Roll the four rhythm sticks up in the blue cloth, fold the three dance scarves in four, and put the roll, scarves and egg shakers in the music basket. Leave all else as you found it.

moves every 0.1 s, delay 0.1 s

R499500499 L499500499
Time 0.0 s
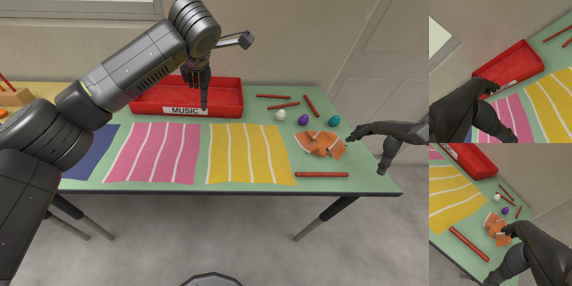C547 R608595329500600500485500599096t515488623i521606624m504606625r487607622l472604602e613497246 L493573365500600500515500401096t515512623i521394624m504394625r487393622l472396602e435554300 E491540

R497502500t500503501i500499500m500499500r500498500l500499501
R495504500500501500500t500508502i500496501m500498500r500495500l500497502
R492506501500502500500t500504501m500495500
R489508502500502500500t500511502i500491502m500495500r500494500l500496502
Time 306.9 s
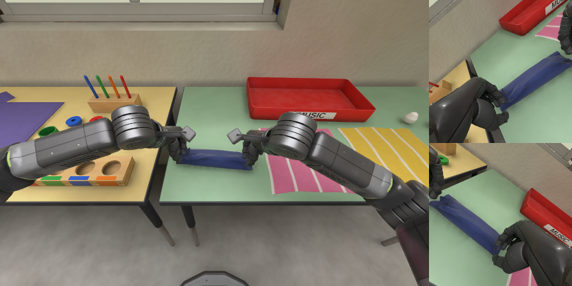C547 R527610332488599496496503600016t515531624i521563626m504563625r487563622l472566609e603592286 L474610336509599495484496401017t515469625i521438625m504438625r488437621l472435609e392572287 E500540

hold
L502501507498499500500t500501500i500498500m500498500r500498500l500499500
L505501515495498500500t500502500i500497500l500498500
L507502523493497501500t500504500i500495500m500495500r500495500l500496500
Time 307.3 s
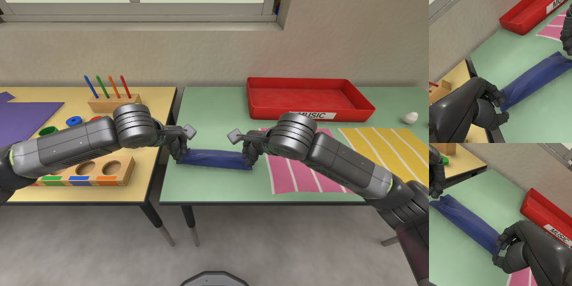C547 R527610332488599496496503600016t515531624i521563626m504563625r487563622l472566609e603592286 L475610338509599493485494401018t515470625i521437625m504437625r488436621l472434609e393572288 E500540

L508503525491497501500t500502500i500498500m500498500r500498500l500498500
L507504522491497501500t500505500i500495500m500495500r500495500l500495500
L505504516492497501500
L503506510
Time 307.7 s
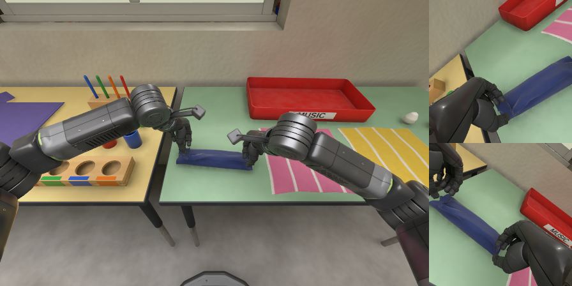C547 R527610332488599496496503600016t515531624i521563626m504563625r487563622l472566609e603592286 L478611347509598481489482402026t515474625i521432625m504432625r488432621l472430609e400572294 E500540

L502509506499499500500
L501512503
L501513502
L500512501
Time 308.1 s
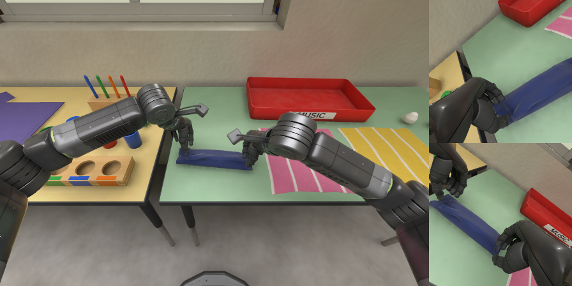C547 R527610332488599496496503600016t515531624i521563626m504563625r487563622l472566609e603592286 L478615350509597478490479403031t515476625i521430625m504430625r488430621l472428609e404573296 E500540

R500500499 L500509500
hold
L500502499
hold
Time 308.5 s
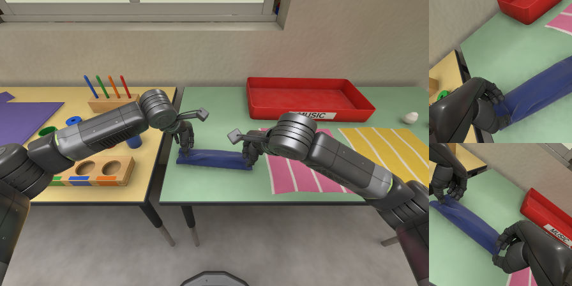C547 R527610332488599496496503600016t515531624i521563626m504563625r487563622l472566609e603592286 L478618350509597479490479403031t515476625i521430625m504430625r488430621l472428609e404575295 E500540

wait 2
L500499498t500497500i500503500m500503500r500502500l500503500
L500499497t500495499i500502500m500501500r500506500l500506500
L499499496t501490498i500504499m500502499
L499500496t500495500i500504500m500504500r500503500
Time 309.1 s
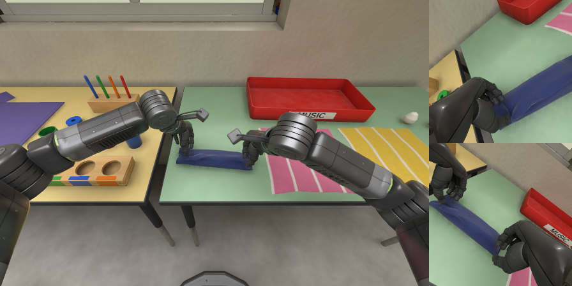C547 R527610332488599496496503600016t515531624i521563626m504563625r487563622l472566609e603592286 L478618350509597479490479403027t515474624i521432625m504432625r488432621l472430609e404575295 E500540

L500500496i500504500r500504500l500504500
L500499495t500499501i500505501m500506501r500504500l500506500
L500499495t500497500i500505500m500505500r500504500
L499500496t500496500i500505500m500505500r500505500l501506500
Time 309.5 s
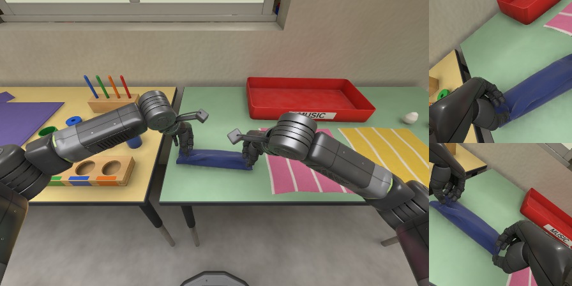C547 R527610332488599496496503600016t515531624i521563626m504563625r487563622l472566609e603592286 L478617348509597479490480403016t515468624i521437626m504437626r488438621l472438609e403575295 E500540

L500500496499499501500t500496500i500506500m500506500r500504500l501506500
L500500496t500496500i500505500m500505500r500505500l500506500
L500499497500500500500t500496500i500506500m500505500r500505500l500506500
Lt500496500i500506500m500506500r500505500l500506500
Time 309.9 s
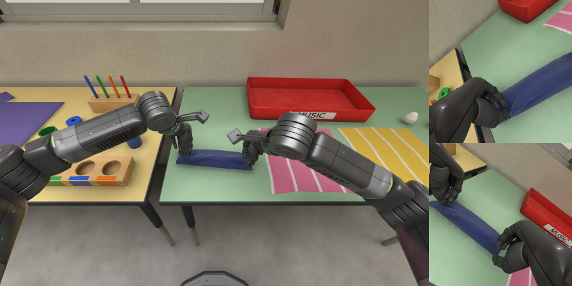C547 R527610332488599496496503600016t515531624i521563626m504563625r487563622l472566609e603592286 L478617347508597478491479403005t515463624i521444626m504444625r488443621l472445610e403575295 E500540

Lt500496500i500506500m500505500r500505500l500506500
Lt500495500i500507499m500506500r500505500
Lt500495500i500506498m500506499r500505500
Lt499493499r500504500
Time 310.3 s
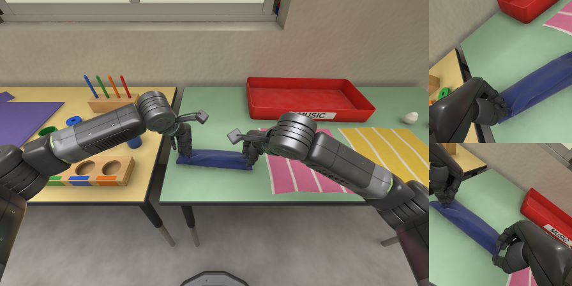C547 R527610332488599496496503600016t515531624i521563626m504563625r487563622l472566609e603592286 L478617347508597478491479403000t516461625i521448626m504449626r488449622l472451610e403575295 E500540

Lt500492499r500503500
Lt501494498i499503499
Lt501490496i499505498m501502499
Lt502485494i499508497m501504498
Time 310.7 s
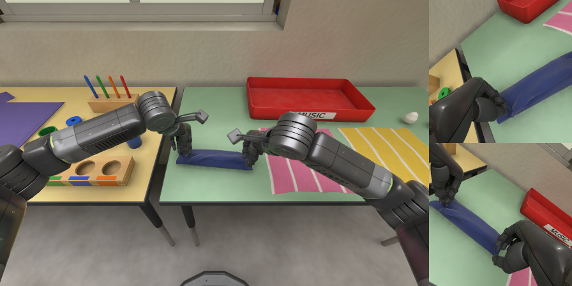C547 R527610332488599496496503600016t515531624i521563626m504563625r487563622l472566609e603592286 L478617347508597478491479403000t514459626i522450625m503452625r488453622l472451610e403575295 E500540

L500499498501500500500
L499496496502501500500
L499493494503502500500i498508497
L498492493504502500500e491494496
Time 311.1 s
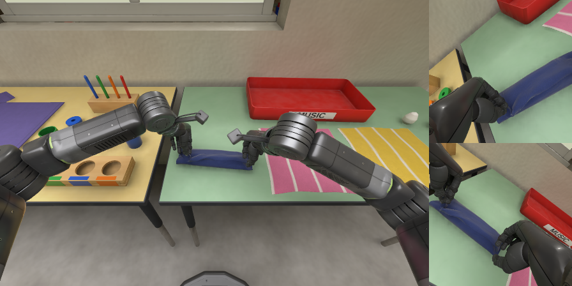C547 R527610332488599496496503600016t515531624i521563626m504563625r487563622l472566609e603592286 L478616346508597479490480402000t514457624i522450625m504452625r488453622l472451610e402574294 E500540

L498493491505502499500
L497494489505503499500
L497496488505503499500
L497497487504502499500
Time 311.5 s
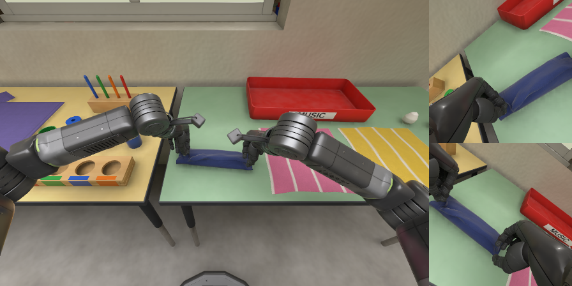C547 R527610332488599496496504600016t515531624i521563626m504563625r487563622l472566609e603592286 L477613343508599485487486402000t514457625i521450625m504452625r488453622l472451610e398573292 E500540

L497498487504502499500t501499500i500500499m500498500r500496500l500496500
L497499487504502500500
L497501488504502500500i500499500m500498500
L497503488504502499500t501498499
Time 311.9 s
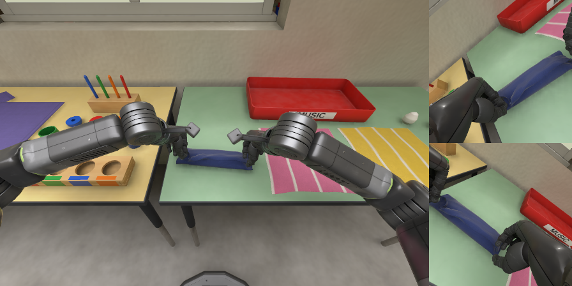C547 R527609332488599496496503600016t515531624i521563626m504563625r487563622l472566609e603592286 L476612338509599491484493402000t514459625i521451625m504451625r488451622l472449609e394573289 E500540

L497505489504502499500
L498506490503502499500
L499507492502502499500t501496498
L499506494502501500500i501499500
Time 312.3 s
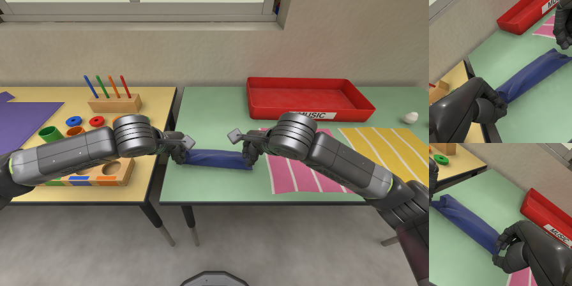C547 R527609332488599496496503600016t515531624i521563626m504563625r487563622l472566609e603592286 L475614335510599496481498402000t513460625i521451625m504450626r488449622l472447610e391575285 E500540

L499504496
L500502498501500500500t501495499m500501499
L500501499
hold
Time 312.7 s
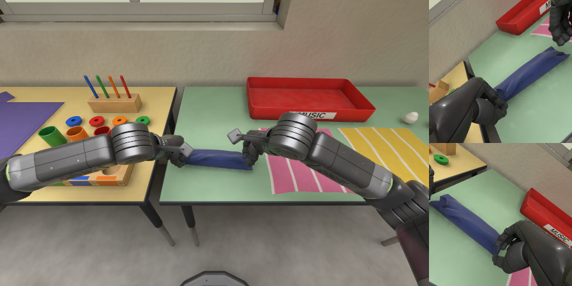C547 R527609332488599496496503600016t515531624i521563626m504563625r487563622l472566609e603592286 L474615333510599498480500402000t513460624i522452625m504450625r488449622l472447610e390576284 E500540

Lt501496499i500498500
hold
Lt501497499i500498500
Li500497500
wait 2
Lt501496499
Ri500499500m500499500r500499500l500499500
R494499500499499501500 L506496501498502499500t501497499i501495501m500499500r500499500l500499500
R487496502497497502500t500501500i500498500l500498500 L514490504495504499500t501498499
R479495506494494503500t501503499i500498499r500499500 L522485509492507498500t501505499i501491501m500493500r500494500l501495500
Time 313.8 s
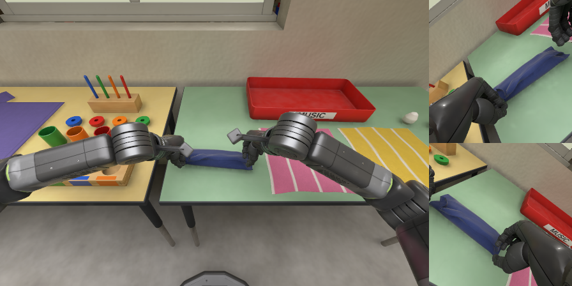C547 R526609332487599496496504600016t515531624i521562626m504562625r487563622l472565609e602592286 L475615333510599497479499402000t513460625i521451625m504450625r488449622l472447610e390576284 E500540

R474495510492492504500t500501500i500498500e481494516 L527484514490509497500t501502500i501494501m500498501r500498500l500497500
R476496513491491505500t500502500i500498500r500498500l500498500 L525485517488510496500t501505500i501493501m500494501r500494500l500494500
R482497515491491505500t500505499i500497500m500499500 L521489518488511496500t501505500i500492499m500495500r500495500l500494500
R490501517489493505500t500499500i500499500m500500501r500499500 L514495520487508497500i500492500
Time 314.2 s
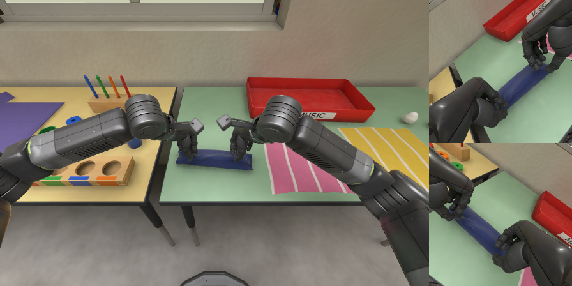C547 R516607336483597482484515597012t515533624i521560626m504562625r487561622l472563609e594590293 L486608339513597480466485407002t514463624i522448626m504445626r488444622l472442610e401572294 E500540

R496504520486496504500t500499500i500501500m500498500 L509501522486504499500t500502500i500493499
R500508523485499503500t500498501 L505507525484501501500i500497499
R502513526484500502500i500501500 L503513526484501502500
R503514524486500501500 L502514524486500501500t501499500i499501500e529497514
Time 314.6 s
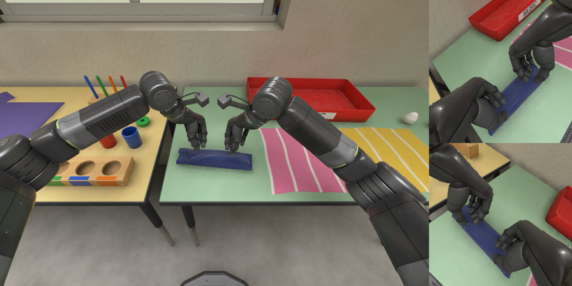C547 R514609343480591465478531593012t515533624i521559625m504560625r487561621l472562609e589588296 L489608346513591462461469413011t514467624i522440626m504441625r488440622l472438610e409571299 E500540

R503512519490500501500 L501512518490500501500
R503507510495501500500 L500508510495499501500
hold
R500500499500500500500 L499501500500500500500
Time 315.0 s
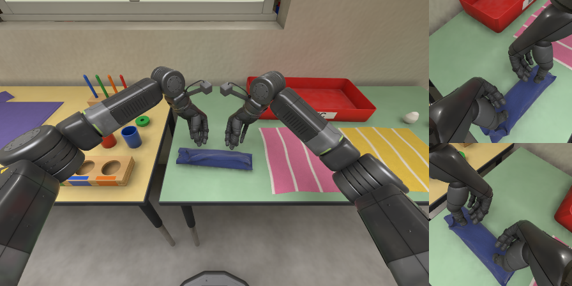C547 R515613351479584451477545587011t515533625i521560625m504560625r487561621l472562609e583586299 L490612353511584447461455420010t515466624i521441626m504441625r488440622l472438610e419570303 E500540

hold
R500501500
hold
hold
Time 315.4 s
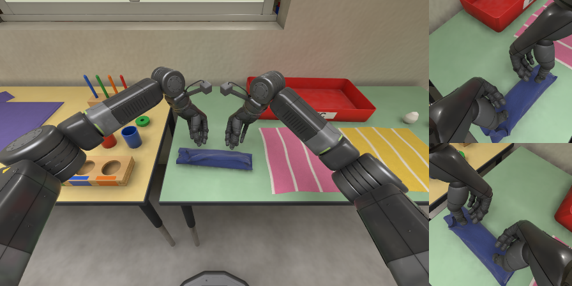C547 R515613351479584451477545586011t515533625i521560625m504560625r487561621l472562609e583586299 L489612353511584447461455420010t515466624i521441626m504441625r488440622l472438610e419570303 E500540

R500501498 L500501498
R500502497 L500502497
R500503496 L500503495
R500504495 L499504494
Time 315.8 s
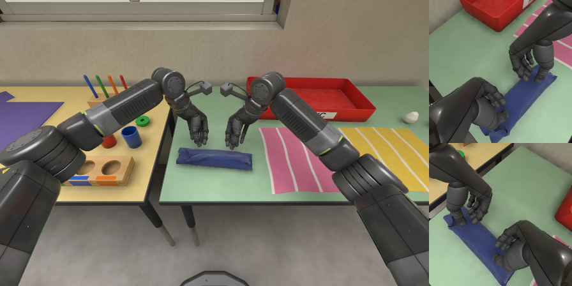C547 R515613350479584451477545587011t515533625i521560625m504560625r487561621l472562609e583587299 L490613353511584447461455420010t515466624i521441626m504441625r488440622l472438610e419571303 E500540

R499504494 L499505494
R499504495 L499505495
R499504496 L500504496
R500505496 L500504496501499500500
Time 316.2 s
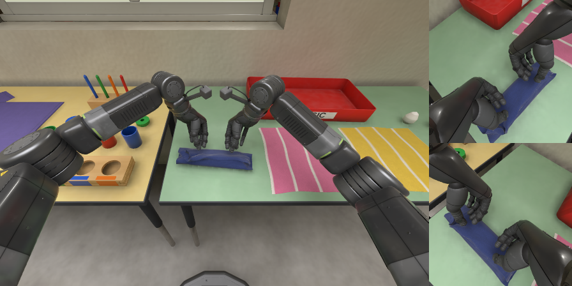C547 R515615348479584451477545587011t515533625i521560625m504560625r487561621l472562609e584588298 L489615351511584447461455420010t515466624i521441626m504441625r488440622l472438610e417572302 E500540

R500505496 L500504496
R500505496500501500500 L500505496
R500505497 L500506496
R500505497 L500506497
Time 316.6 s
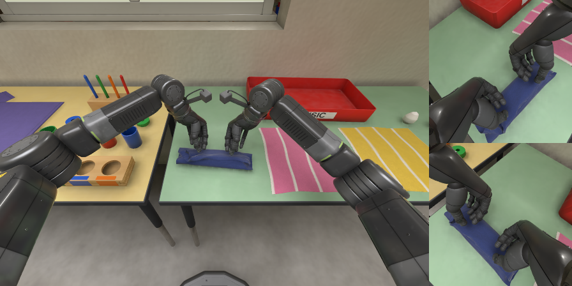C547 R514617347478584451478545587011t515533625i521560625m504560625r487561621l472562609e584589297 L489616350512585448461456419010t515466624i521441626m504441625r488440622l472438610e416573302 E500540

R500504498 L499505498
R500503498 L499503498
hold
hold
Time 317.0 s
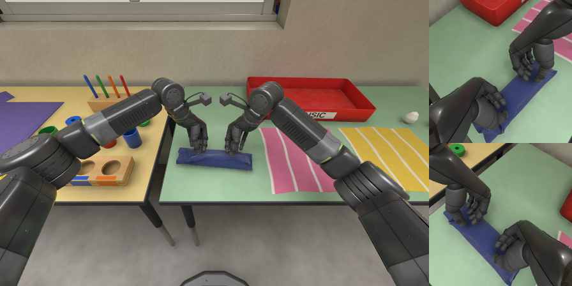C547 R515618347478584451478545587011t515533625i521560625m504560625r487561621l472562609e585590297 L489618349512585448461456419010t515466624i521441626m504441625r488440622l472438610e416574301 E500540

hold
R500501499
R499501498 L500501499
R499501497 L500501498
R499501496501499500500 L500501497500501500500
R500501496 L500500496
R500500495 L500499495
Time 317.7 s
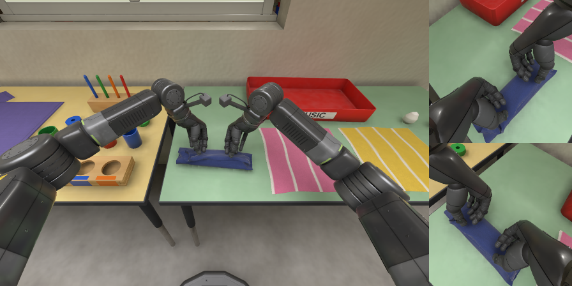C547 R514618346478585451478544587011t515533625i521560625m504560625r487561621l472562609e585591296 L489618349512585448461456419010t515466624i521441626m504441625r488440622l472438610e416574301 E500540

R500498495501500500500 L499498495501500500500
R499497495502500500500 L499497495502500500500
R499497495502500500500 L500497495502500500500
R499497495502500500500 L500497495502500500500
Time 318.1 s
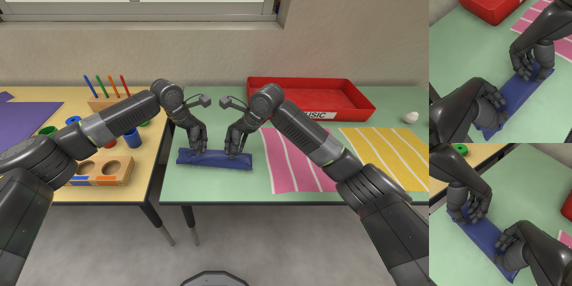C547 R514618344479586453477543588011t515533625i521560625m504560625r487561621l472562609e586591295 L489617347511586449461457419010t515466624i521441626m504441625r488440622l472438610e414574300 E500540

R500497495503500500500 L500498495502500500500
R500498495503500500500 L500498495503500499500
R500498495503500500500 L500498494504500499500
R499499495503500499500 L499498495504500500500
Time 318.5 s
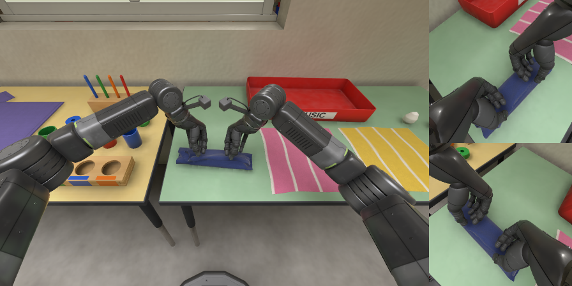C547 R514617343479587456477540589011t515533625i521560625m504560625r487561621l472562609e587591295 L489617346512587452461459417010t515466624i521441626m504441625r488440622l472438610e412574300 E500540

R499499495503500499500 L499499495503500500500
R500499496503500500500 L500499496502500500500
R500499497502500500500
R500500498 L500500498501500500500
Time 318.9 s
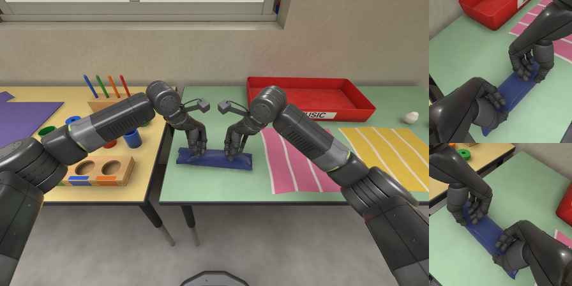C547 R514616342479589459478536591011t515533625i521560625m504560625r487561621l472562609e589592294 L489616344512589456461463416010t515466624i521441626m504441625r488440622l472438610e410574299 E500540

hold
hold
L500500499
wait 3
R500501499 L500501500
hold
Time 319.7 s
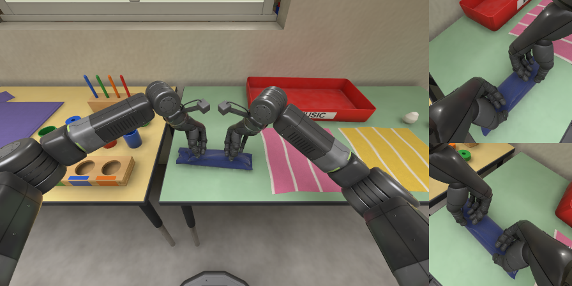C547 R514616341479589460478536591011t515533625i521560625m504560625r487561621l472562609e589592294 L489616344512589456461464415010t515466624i521441626m504441625r488440622l472438610e409574298 E500540

R500502499 L500502499
hold
R500502499 L500502499
R500502499 L500502499
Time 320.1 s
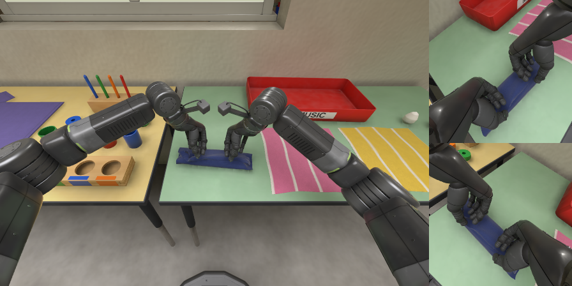C547 R514616341479589460478536591011t515533625i521560625m504560625r487561621l472562609e589592294 L489616344512589456461464415010t515466624i521441626m504441625r488440622l472438610e409574298 E500540

L500502499
R500502500 L500502499
L500502499
R500502499 L500502499
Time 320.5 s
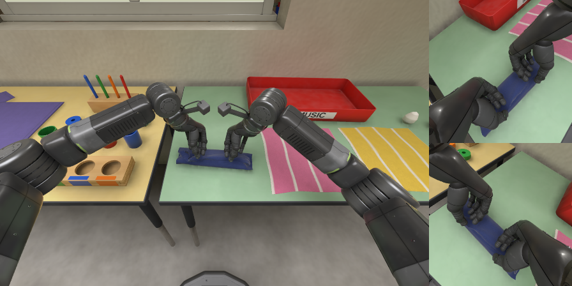C547 R514617341479589460478536591011t515533625i521560625m504560625r487561621l472562609e589592294 L489617344512589456461464415010t515466624i521441626m504441625r488440622l472438610e409575298 E500540

R500502499 L500502499
L500502499
R500500499 L500500499
hold
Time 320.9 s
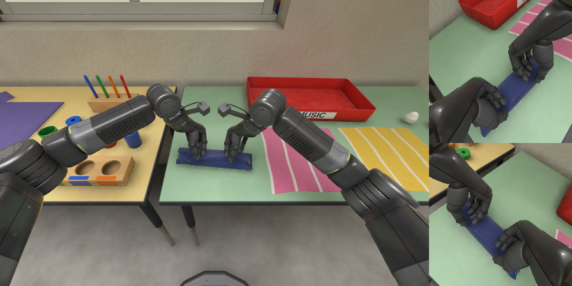C547 R514618341479589460478536591011t515533625i521560625m504560625r487560621l472562609e589593294 L489617344512589456461464415010t515466624i521441626m504441625r488441622l472438610e409575298 E500540

hold
hold
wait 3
R500500498501500500500 L500500498501500500500
R500499497502500500500 L500500497502500499500
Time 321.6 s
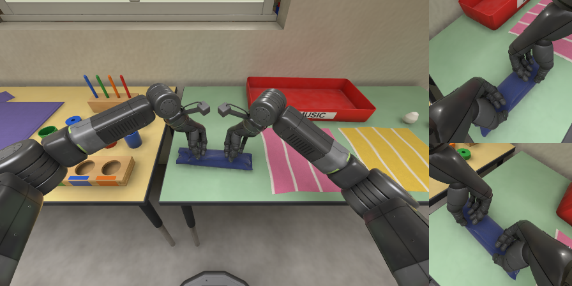C547 R514617341479589460478536591011t515533625i521560625m504560625r487560621l472562609e589593294 L489617344512589457461464415010t515466624i521441626m504441625r488441622l472438610e409575298 E500540

R501499496503500500500 L499500496503500499500
R501499495503500499500 L499499496503500499500
R500500495504500499500 L500499495504500499500
R499500494504500500500 L500499494505500499500
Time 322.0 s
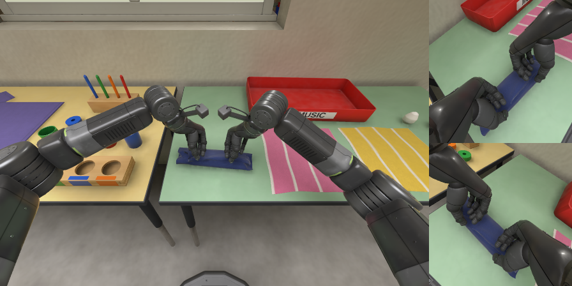C547 R514617340480591464478532592011t515533625i521560625m504560625r487560621l472562609e590593293 L488617343513591460460468414010t515466624i521441626m504441625r488441622l472438610e408575297 E500540

R499500494505500500500 L499500494505500500500
R499500493505500500500 L499500494505500500500
R500501494505500499500 L500501493504500500500
R500502494504500499500 L500502494504500499500
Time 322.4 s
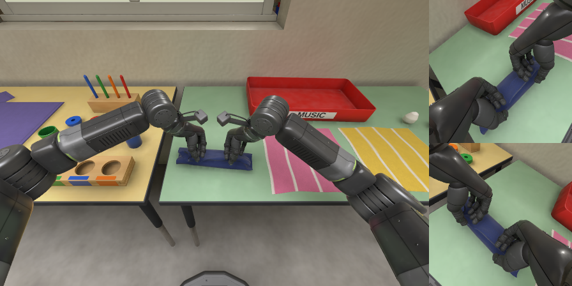C547 R514617338480593470478526594011t515533625i521560625m504560625r487560621l472562609e592594291 L488617341513593467460474412010t515466624i521441626m504441625r488441622l472438610e405576296 E500540

R500502494503500500500 L499503494503500499500
R499503494503500500500 L499503494503500500500
R499503495503500500500 L500502495503500500500
R500503495503500499500 L500503495503500500500
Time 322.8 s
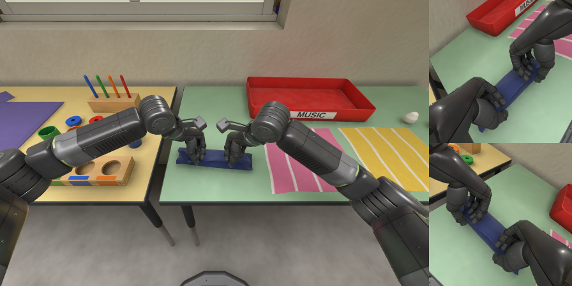C547 R513618336481595474478521595011t515533625i521560625m504560625r487560621l472562609e593595290 L488618339514595471460478411010t515466624i521441626m504441625r488441622l472438610e403577294 E500540

R500503495502500500500 L499504495503500500500
R500503496502500500500 L499504495
R500504497502500500500 L500503496502500500500
R500504496502500499500 L501503497502500499500
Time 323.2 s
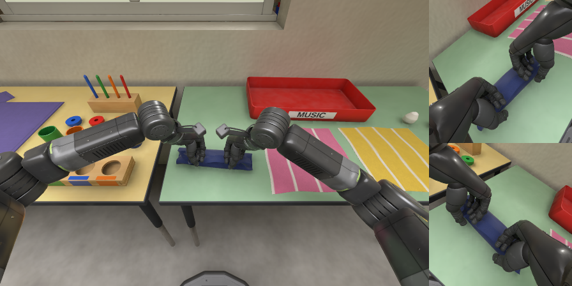C547 R513619335481596477478518596011t515533625i521560625m504560625r487560621l472562609e594596289 L488619338514596474460481410010t515466624i521441626m504441625r488441622l472438610e401578293 E500540

R500503497502500500500 L500503497
R500502498 L500503498501500500500
R500501499501500500500
R500501499 L500501499
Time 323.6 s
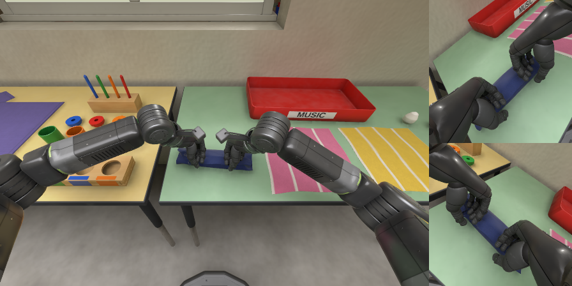C547 R513620335481596479478516596011t515533625i521560625m504560625r487560621l472562609e595597288 L488620337514596476460483410010t515466624i521441626m504441625r488441622l472438610e400578292 E500540

hold
Lr500499500
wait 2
R499502498501500500500 L500502498501500500500
R499503496r500499500 L500503497502500499500
R499505495502500500500 L500505495503500499500
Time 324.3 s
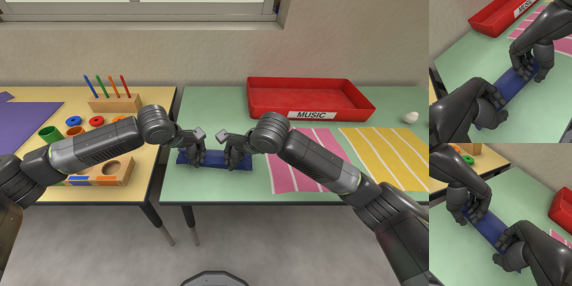C547 R513620334482596480478516596011t515533625i521560625m504560625r487560621l472562609e595597288 L488620337514596477460484410010t515466624i521441626m504441625r488440621l472438610e400579292 E500540

R499506495503500500500 L499507494503500500500
R499507494503500500500 L499508493503500500500
R500508493503500499500r500501501 L500510493503500499500r499499501
R500509494503500499500 L500512493502500499500
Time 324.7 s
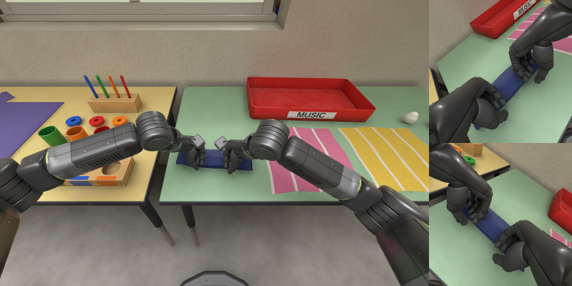C547 R513622333482597484478512597011t515533625i521560625m504560625r487559621l472562609e596599286 L488621336515597482460489409010t515466624i521441626m504441625r488440621l472438610e399580290 E500540

R500510495502500500500 L499513495501499500500
R500509496501500500500r500502501 L499511495500499500500r499496502
R500508494500500500500r500503501 L498510493m500498501
R500506493 L498509492r499495502
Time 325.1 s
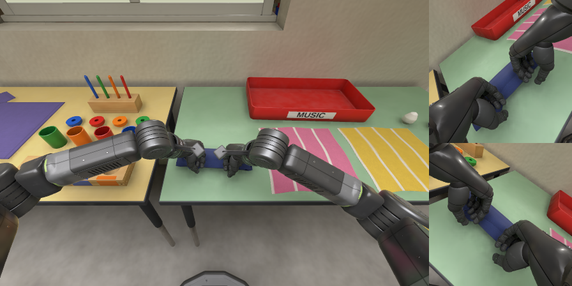C547 R513624331482598488478508597011t515533625i521560625m504559625r488558622l472562609e597601285 L488623334515598486460493409009t515466624i521441625m504442625r488443620l472438610e397582289 E500540

R500504493m500502501r500503500 L498507492r499495502
R500500496497500500500r499503500 L499504494496500500500r499495502
R500497498496500500500 L499501496495500500500
R500494499495500501500 L500497498495500500500
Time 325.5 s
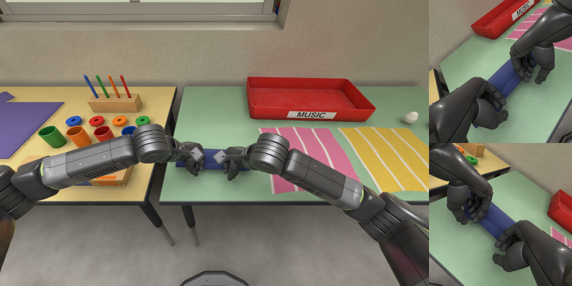C547 R513624328482598486478510597012t515533625i521560625m504560626r488561622l472562609e597600284 L487623331515598484460491409010t515466624i521441625m504440625r487439622l472438610e396581288 E500540

R500491500496500501500m500499500 L500494500495500500500r500498501
R500490500496500501500r500499500 L501491500495500500500m500501500
R500490500496500500500 L501490500496500500500r501502499
R500492500497500500500 L500491500497500500500r501503499
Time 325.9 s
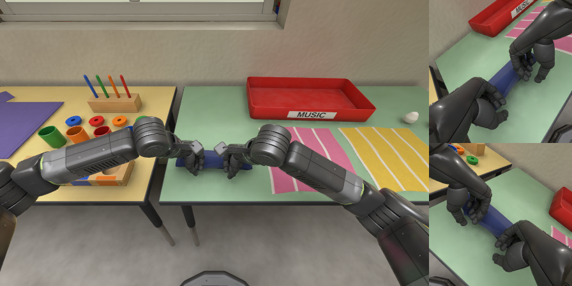C547 R513621328481597482478514597011t515533625i521560625m504560626r487562622l472562609e596599285 L487621331515597479460486409010t515466624i521441625m504440626r487437623l472438610e397580289 E500540

R500492501498500500500r500499500 L500493501497500500500e502491504
R500493502497500500500 L500493502497500501500e502492505
R500493503497500501500 L501493503497500501500e503494505
R500494505 L501494504
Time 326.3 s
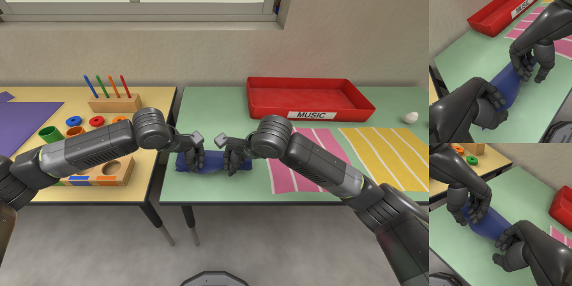C547 R513617329481595477478519596011t515533625i521560625m504560626r487560622l472562609e595597288 L487617332514596474460481410010t515466624i521441625m504441625r488440622l472438610e399577291 E500540

R501494506498500500500 L501494506498500500500
R501495506498500500500 L501494506498500500500
R501496505498500500500 L500495506498500500500
R501496505498500500500 L500497504498500500500
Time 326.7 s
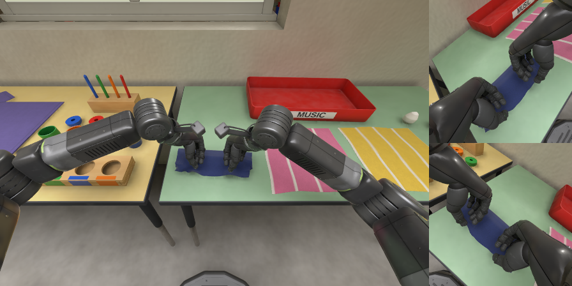C547 R513615331481595474478521595011t515533625i521560625m504560626r487560622l472562609e594596289 L488615334514595471460479411010t515466624i521441625m504441625r488440622l472438610e400576292 E500540

R501497504 L500498504
hold
hold
hold
